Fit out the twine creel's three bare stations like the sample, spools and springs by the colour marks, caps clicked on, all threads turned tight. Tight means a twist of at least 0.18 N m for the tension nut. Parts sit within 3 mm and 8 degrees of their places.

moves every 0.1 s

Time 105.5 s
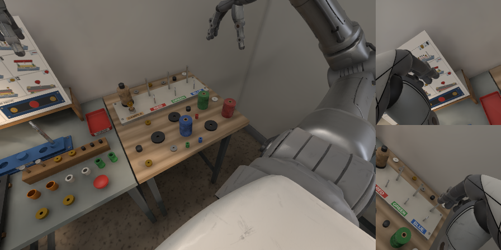C548 R530553388500600500432500573104t509490633i525612635m507613635r489613631e610558341 L400540349500600500568500427104t509510633i525388635m506387635r489387631e379520254 E457548

R500499498 L500499498
R500497498 L500497498
R500491498e500492500 L500492498e501493502
R500483498e500484500 L500484498e501486502
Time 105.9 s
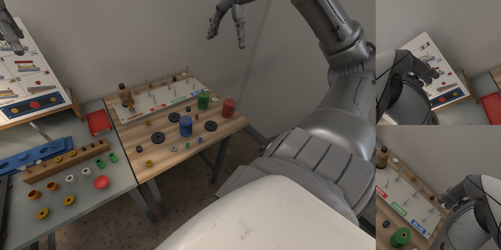C548 R530553388500600500432500573104t509490633i525612635m507613635r489613631e610559341 L400540349500600500568500427104t509510633i525388635m506387635r489387631e379521254 E457548

R500476498e500477500 L500477498e501479502
R500472498e499473501 L500472498e502476502
R500470498e499472501 L500471498e502474502
R500473498e499474501 L500473498e502476502
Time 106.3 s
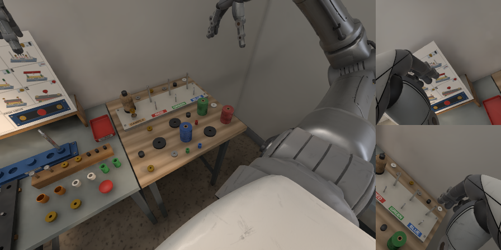C548 R530552388500600500432500573104t509490633i525612635m507613635r489613631e609558341 L400539349500600500568500427104t509510633i525388635m506387635r489387631e380520254 E457548

R500476499e500476500 L500476498e501478502
R500477499e500476500 L500477499e501478502
R500475498e500476500 L500476498e501477502
R500475498e500476500 L500475498e501477502
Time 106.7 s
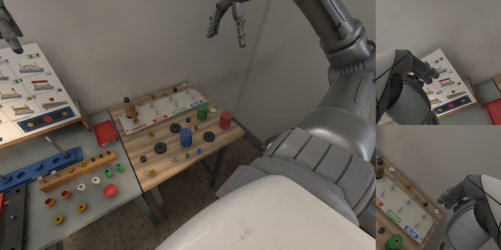C548 R530552388500600500432500573104t509490633i525612635m507613635r489613631e609558341 L400539349500600500568500427104t509510633i525388635m506387635r489387631e380520254 E457548

R500475498e500475500 L500475498e501477502
R500478498e500477500 L500478498e501479502
R500483498e501482499 L500484498e499483501
L500492498
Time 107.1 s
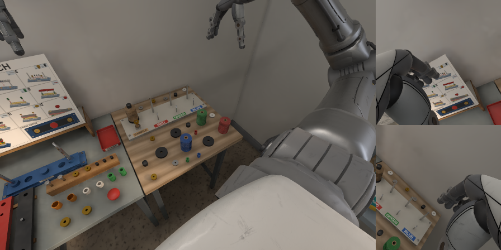C548 R530553388500600500432500573104t509490633i525612635m507613635r489613631e610559341 L400540349500600500568500427104t509510633i525388635m506387635r489387631e379521254 E457548

R500497498
hold
hold
hold
hold
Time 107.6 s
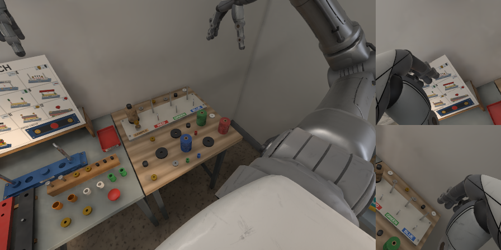C548 R530553388500600500432500573104t509490633i525612635m507613635r489613631e610558341 L400540349500600500568500427104t509510633i525388635m506387635r489387631e379520254 E457548

B501496498
B503487495
B506476491
B508465486
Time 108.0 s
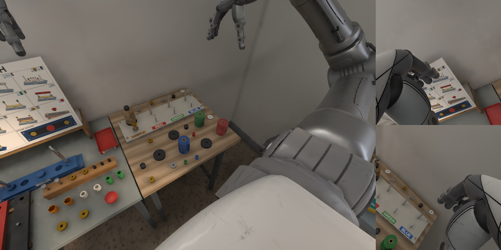C548 R530553388500600500432500573104t509490633i525612635m507613635r489613631e611558343 L401540350500600500568500427104t509510633i525388635m506387635r489387631e381520256 E457548

B510456482
L503499502 B511448479
B512443477
B513440476
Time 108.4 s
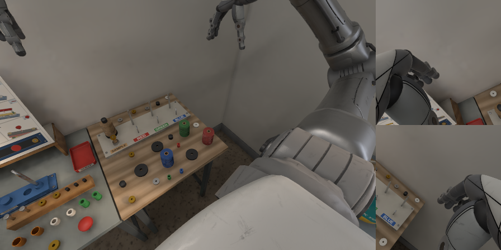C548 R530553388500600500432500573104t509490633i525612635m507613635r489613631e610558341 L400540349500600500568500427104t509510633i525388635m506387635r489387631e380520254 E457548

B513439476
B513440476
B512444477
B511450479
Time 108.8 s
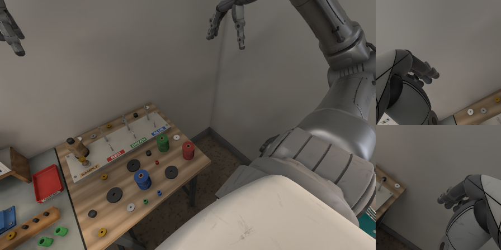C548 R530554388500600500432500573104t509490633i525612635m507613635r489613631e609558340 L400540349500600500568500427104t509510633i525388635m506387635r489387631e379520253 E457548

B510457482
B508466486
B505477491
B502488496
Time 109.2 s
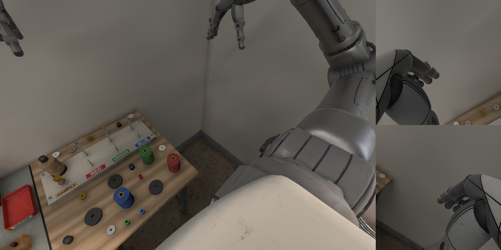C548 R529554387500600500432500573104t509490633i525612635m507613635r489613631e609558340 L400540348500600499568500427104t509510633i525388635m507387635r489387631e378520252 E457548

hold
hold
hold
hold
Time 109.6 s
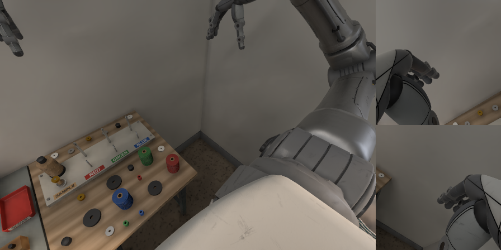C548 R530553388500600500432500573104t509490633i525612635m507613635r489613631e610558341 L400540349500600500568500427104t509510633i525388635m506387635r489387631e379520254 E457548

hold
hold
hold
hold
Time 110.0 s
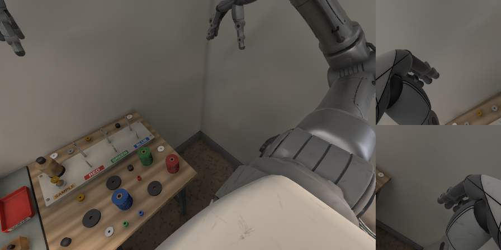C548 R530553388500600500432500573104t509490633i525612635m507613635r489613631e610558340 L400540349500600500568500427104t509510633i525388635m506387635r489387631e379520254 E457548

hold
Ri498500500m499490500r500496501
R501500499i495500500m498463491r499475498
Ri493500500m499441467r499439478 L501499499
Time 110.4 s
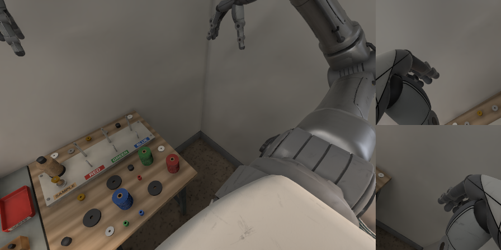C548 R530553388500600500432500573099t509490633i523612635m505598634r488605632e610558341 L400540349500600500568500427104t509510633i525388635m506387635r489387631e379520254 E457548

Ri494500499m501449450r500437450
Rr502462445
Rr502490463
Rm501498493
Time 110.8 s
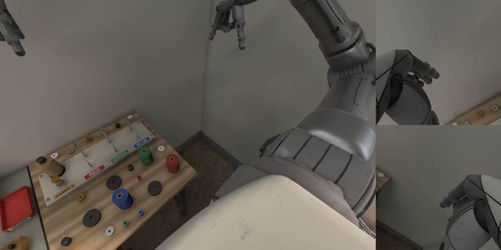C548 R530553388500600500432500573072t509490633i517608636m506547585r489544576e610558341 L400540349500600500568500427104t509510633i525388635m506387635r489387631e379520254 E457548

Rm500500495r500500496
hold
Li498500500m499510500r500504501
Li495500500m498537491r499525499
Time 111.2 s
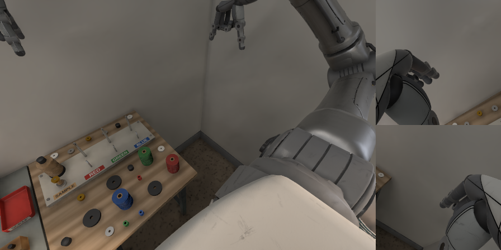C548 R530553388500600500432500573071t509490633i517608636m506547580r489544572e610558341 L400540349500600500568500427104t509510633i524388635m506389635r489387631e379520254 E457548

Li493500500m499559467r499561478
Li494500500m501550450r500563450
Lm501526460r502539444
Lr502510463
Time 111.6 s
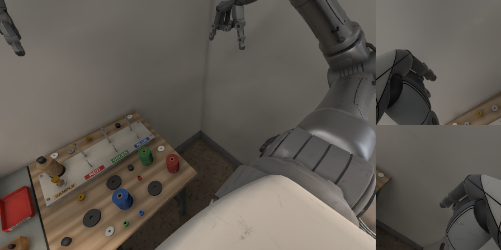C548 R530553388500600500432500573071t509490633i517608636m506547580r489544572e610558341 L400540349500600500568500427074t509510633i517388634m506451589r489457586e379520254 E457548

Lm501502493r501501489
Lm501501495r500500496
E504500
Lm500500498 E523500
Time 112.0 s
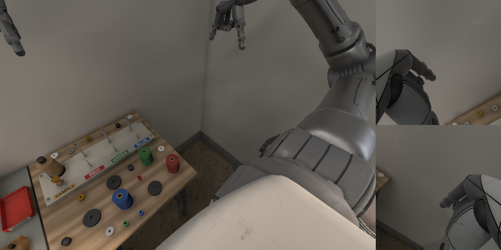C548 R530553388500600500432500573071t509490633i517608636m506547580r489544572e610558341 L400540349500600500568500426073t509510633i517388634m507453581r489457572e379520254 E457548

E554500
E589500
E615501
E625501
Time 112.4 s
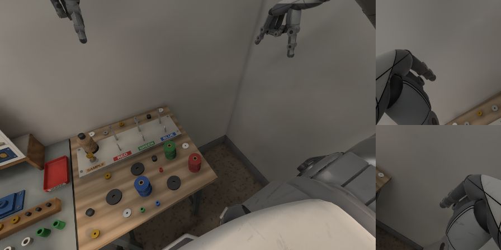C548 R574553373500600500456500590071t509490633i517608636m506547580r489544572e637558305 L438540373500600500544500410074t509510633i517388634m507453580r489457571e391520288 E474548

E616501
E590500
hold
hold
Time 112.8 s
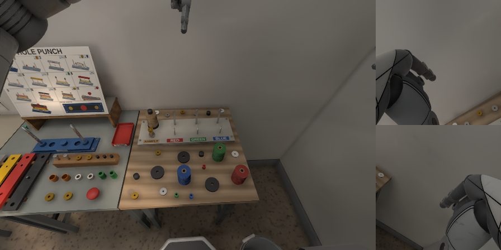C548 R625553330500600500496500600071t509490633i517608636m506547580r489544572e655558243 L502540386500600500503500400074t509510633i517388634m507453580r489457571e424520327 E498548

hold
hold
hold
hold
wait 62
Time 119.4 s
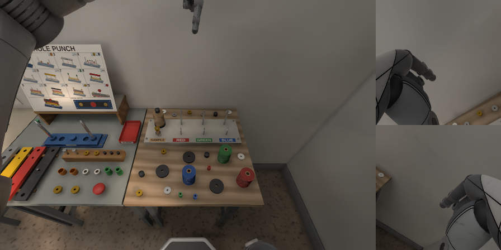C548 R628553326500600500499500600071t509490633i517608636m506547580r489544572e655558238 L506540386500600500500500400074t509510633i517388634m507453580r489457571e427520330 E500548

L495508501500498500500t500497501i499504501
L491519505500495499500t501494501i499509501
L485533509501491499500t502491501i500511501
L482541512501489499500t502490500i500511500
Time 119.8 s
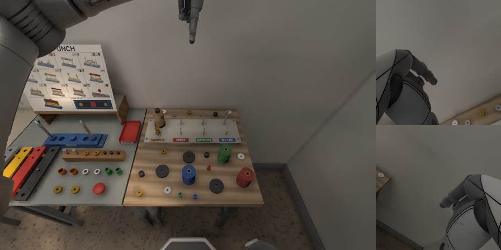C548 R628553326500600500499500600071t509490633i517608636m506547580r489544572e655558238 L503550389500600501509501400060t510502634i516398635m507453580r489457571e425524331 E500548

L480547513501487499500t501491499i500510498
L480548513501487498500t502491499i500510495
L480550513501487498500t502491495i500510492e491527503
L480550514501487499500t502490492i500510490
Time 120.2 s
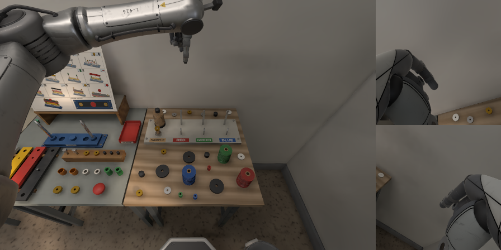C548 R628553326500600500499500600071t509490633i517608636m506547580r489544572e655558238 L495570395503600502527501404041t512490631i516413629m507453580r489457571e420536332 E500548

L480550514501486499500t502490490i500510493
L480550514501487499500t502490493i500504497
L480550513501487499500t501497496i501504499
L479549513501487499500t500499499i500502500e500529502
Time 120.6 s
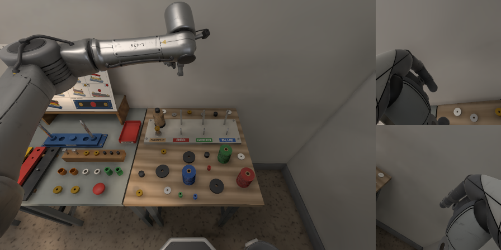C548 R628553326500600500499500600071t509490633i517608636m506547580r489544572e655558238 L488588400504600503543501410027t515480623i517420624m507453580r489457571e418548333 E500548

L480549513502487498500e501528501
L480549514502487498500t500498500e502527500
L480550513502487499500t501496500
L481550513501487499500t500499500i500502499
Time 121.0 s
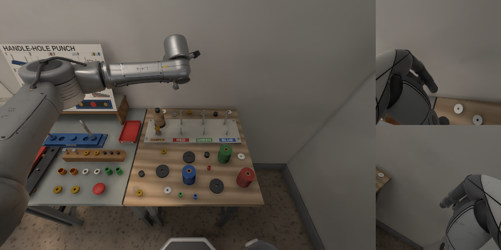C548 R628553326500600500499500600071t509490633i517608636m506547580r489544572e655558238 L479611407505600506561501421025t515479623i517421624m507453580r489457571e418559333 E500548

L481550513501487499500t500495499i501507498m500500498r500499498
L481550513502487498500t500500499i500499500m500500501r500499500
L480550513502488498500t500499500m500500501e510527497
L481551512502488499500i499496501m500500501r500500501e515526497
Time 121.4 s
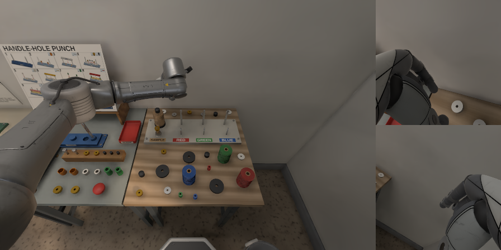C548 R628553326500600500499500600071t509490633i517608636m506547580r489544572e655558238 L473630412506600507573500432024t515477622i517422623m507453580r489456571e421572332 E500548

L481550513502488499500e519527497
L483550512502488499500e523529496
L484547511501490499500e525527496
L487542509501491499500e526523494
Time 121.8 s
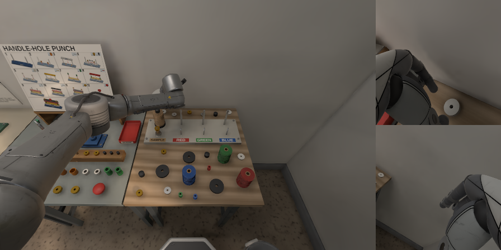C548 R628553326500600500499500600071t509490633i517608636m506547580r489544572e655558238 L465653419506599509584500446024t515477622i517421623m507453580r489456571e429582330 E500548

L490533505502494499500
L494523503502496500500
L497512500
L499503499
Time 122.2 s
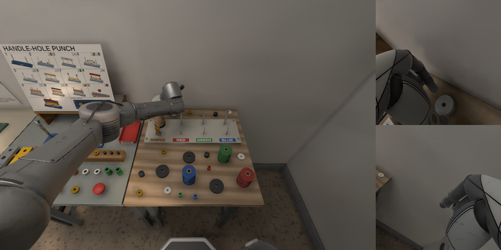C548 R628553326500600500499500600071t509490633i517608636m506547580r489544572e655558238 L463662420506599510587500450024t515477622i517421623m507453580r489456571e435589328 E500548

hold
L499499499
hold
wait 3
L499498498
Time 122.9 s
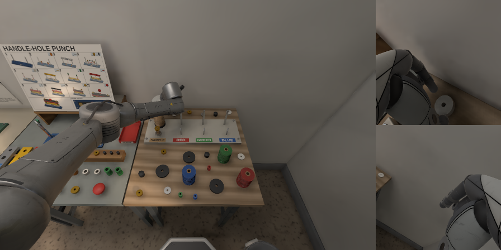C548 R628553326500600500499500600071t509490633i517608636m506547580r489544572e655558238 L463662420505599511587501450024t515477622i517421623m507453580r489456571e435589328 E500548

L499497498
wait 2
L499499498
hold
L499500499
L499500501
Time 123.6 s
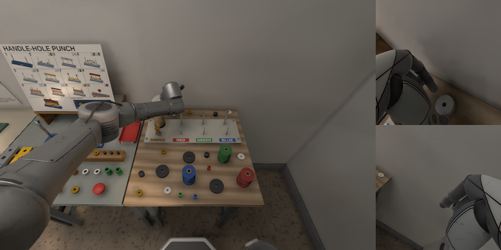C548 R628553326500600500499500600071t509490633i517608636m506547580r489544572e655558238 L463662420505599511587501450024t515477622i517421623m507453580r489456571e435589328 E500548

L500502502501500501500
L500504501
L500506499
L499507499
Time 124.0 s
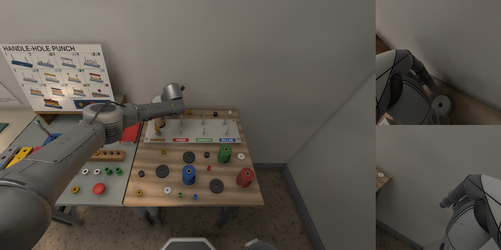C548 R628553326500600500499500600071t509490633i517608636m506547580r489544572e655558238 L463664421504599511587502450024t515477622i517421623m507453580r489456571e438590328 E500548

L499508498
L499507498
hold
L498504498
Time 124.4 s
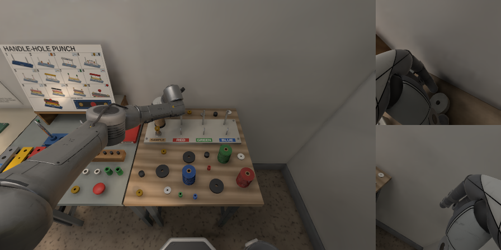C548 R628553326500600500499500600071t509490633i517608636m506547580r489544572e655558238 L463666422505599512587502450024t515477622i517421623m507453580r489456571e439591328 E500548

Lt500497500i500503500
Lt501493500i501507500
L498505498t501490501i501510501
L499504498t502489501i502511501
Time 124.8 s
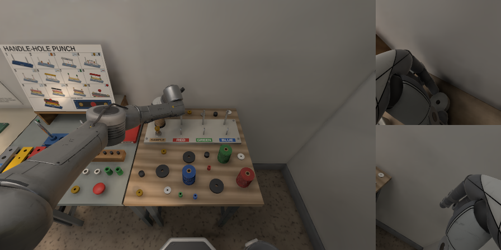C548 R628553327500600500499500600071t509490633i517608636m506547580r489544572e655558238 L463666422504599512587502450014t516471622i518427623m507453580r489456571e439591328 E500548

Lt500499501i500502501
L500505498t500499499i500502498m500500499r500500499
Lt500497498i501504497m500500496r500500497
Lt500497499
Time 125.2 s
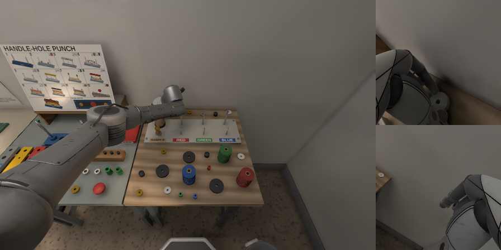C548 R628553327500600500499500600071t509490633i517608636m506547580r489544572e655558238 L463666422504599512587502450014t516470621i518428622m507453579r489456570e440591328 E500548

Lt500496500i501505499m500500496r500500497
Lt500496500m500500497r500500497
hold
Lt500496500m500500497r500500497
hold
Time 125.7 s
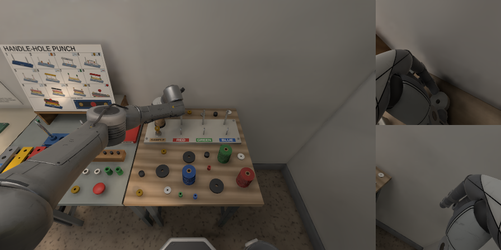C548 R628553327500600500499500600071t509490633i517608636m506547580r489544572e655558238 L463666422504599512587502450013t516470621i518428622m507453574r489456566e440591328 E500548

Lt500496500m500500497r500499497
Lt500496500m500500497r500499497
L500500498
L500493498t500496500m500499497r500499498
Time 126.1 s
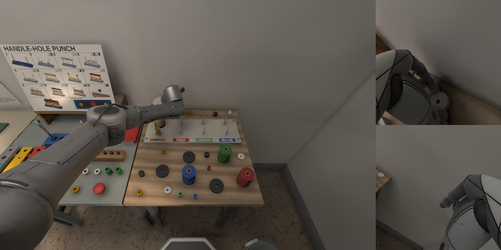C548 R628553327500600500499500600071t509490633i517608636m506547580r489544572e655558238 L463666421504599512587502450013t516470621i518428622m507453570r489455562e439591328 E500548

L500482498
L500468496e485483506
L502458491500503499500e476477508
L506452486500506499500
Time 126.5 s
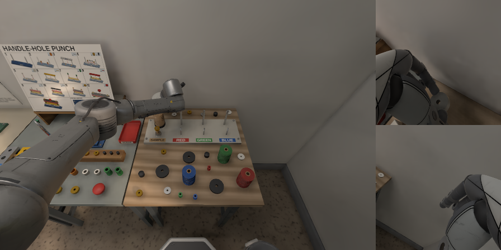C548 R628553326500600500499500600071t509490633i517608636m506547580r489544572e655558237 L464657420505599512586502450014t516470622i518428623m507452568r489454561e431585329 E500548

L510454479499509500500
L516458471499512500500
L520467464498515500500e473484499
L523477459498518499500e474488497
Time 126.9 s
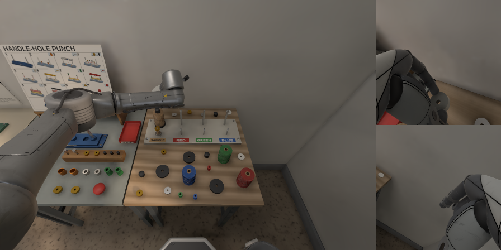C548 R628553326500600500499500600071t509490633i517608636m506547580r489544572e655558238 L471638409507599511577502436014t516470622i518428623m507452568r489454561e418578329 E500548

L524487456498519499500e479494496
L525495454498520499500e483499495
L526503454498520499500e487503495
R499499499 L526510455499520499500e491507495
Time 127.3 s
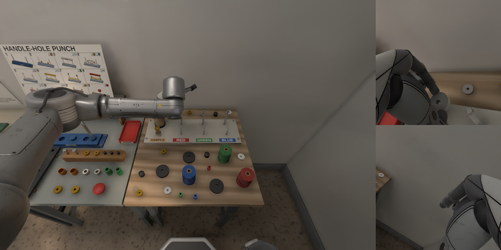C548 R628553326500600500499500600071t509490633i517608636m506547580r489544572e655558238 L480635393510599508559501419014t516470622i518428623m507452568r489454561e410576327 E500548

L523515458499518500500
L520519464499516500500
L514521473498512499500
L508518484499507499500i500504499r500499500
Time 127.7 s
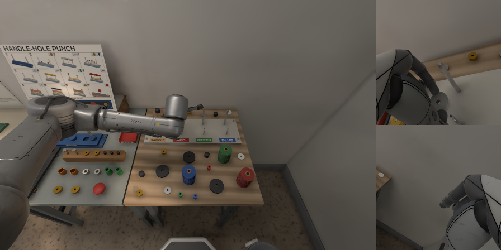C548 R628553327500600500499500600071t509490633i517608636m506547580r489544572e655558238 L490643377511599505537500407014t516470622i518428623m507452568r489454561e408581325 E500548

L503513492m500500501
Lt501498500i500502500m500500502r500500501
Lm500500503r500501503
Lm500501504
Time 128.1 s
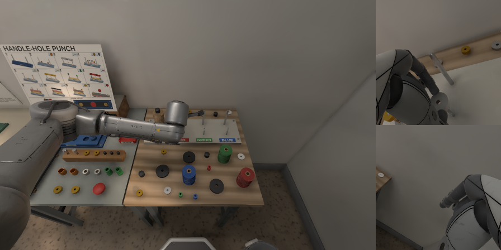C548 R628553327500600500499500600071t509490633i517608636m506547580r489544572e655558238 L491646375512599504535500406014t516470622i518428623m507452569r489454561e408584325 E500548

Lr500501503
L499501499
L499504500
L499506500
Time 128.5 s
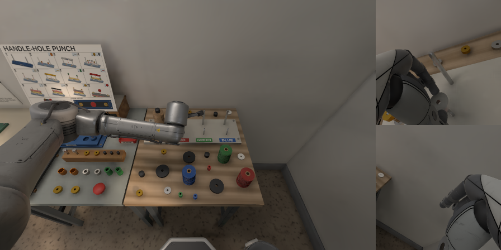C548 R628553327500600500499500600071t509490633i517608636m506547580r489544572e655558238 L491647375512599504535500406014t516470622i518428623m507453573r489455565e408584324 E500548

L499506500
L499506499
L499506499
L499508499e502502500
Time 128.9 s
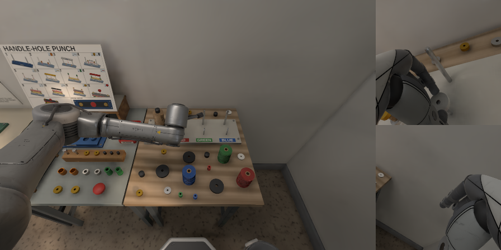C548 R628553327500600500499500600071t509490633i517608636m506547580r489544572e655558238 L491650375512599504535500406014t516470622i518428623m507453573r489455565e409586324 E500548

L499511499
L499515499
L499519499
L499520499
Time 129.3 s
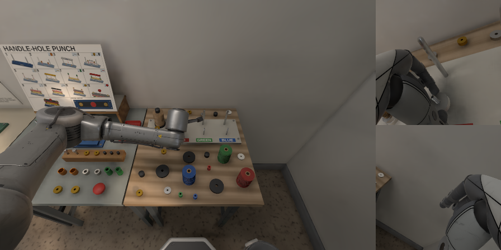C548 R628553327500600500499500600071t509490633i517608636m506547580r489544572e655558238 L491656375512599504535500406014t516470622i518428623m507453573r489455565e410589323 E500548

L499515499
L499509499
L499504499
L499501499t500499500i500501500
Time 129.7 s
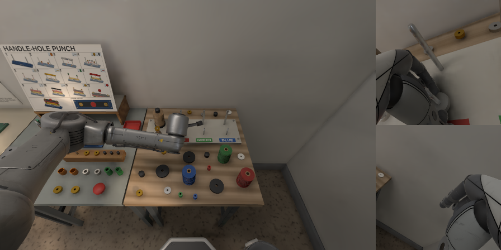C548 R628553327500600500499500600071t509490633i517608636m506547580r489544572e655558238 L491661376512599504535500406014t516471622i518428623m507453573r489455565e411592322 E500548

Lt500500499i500500501
L499499499t500501500i500499500
Lt500501500
Lt500501500i500498500
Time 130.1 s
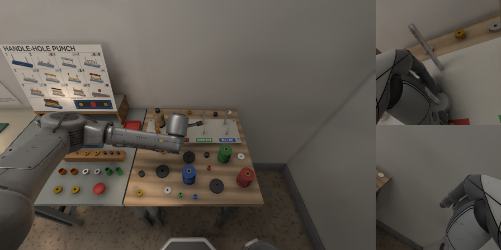C548 R628553327500600500499500600071t509490633i517608636m506547580r489544572e655558238 L491661376512599504535500406016t516472622i518427623m507453573r489455565e410592322 E500548

Lt500501500i500498500
Lt499504500i499495500
Li499494500
hold
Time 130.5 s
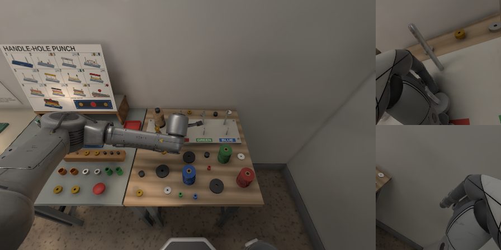C548 R628553327500600500499500600071t509490633i517608636m506547580r489544572e655558238 L491661375512599504535500406021t515475622i517423623m507453573r489455565e410592322 E500548

L499491499e500492504
L499480499m500500508r500502506
L500466499500501500500t500498500i500501500m500500507
L499455500t500495499i500504499m500500504r500501503e494475507
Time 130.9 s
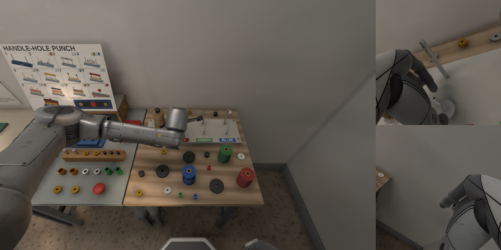C548 R628553326500600500499500600071t509490633i517608636m506547580r489544572e655558238 L491651375512599504534500406022t515475622i517421623m507453579r489457570e409587323 E500548

L498449503499503500500t500499500i500502500m500500502r500500502e492468508
L497447507499506500500t500501500i500501501m500500501e492465508
L495454513500510500500i500500501e490468505
L494464518500514500500
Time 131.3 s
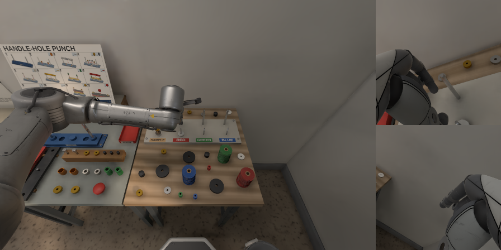C548 R628553327500600500499500600071t509490633i517608636m506547580r489544572e655558238 L490632379512599503524500403021t516475622i517423624m507453580r489457571e405574326 E500548

L493479521500517500500
L492491523500519500500
L491502525500519500500
L491510526500520499500
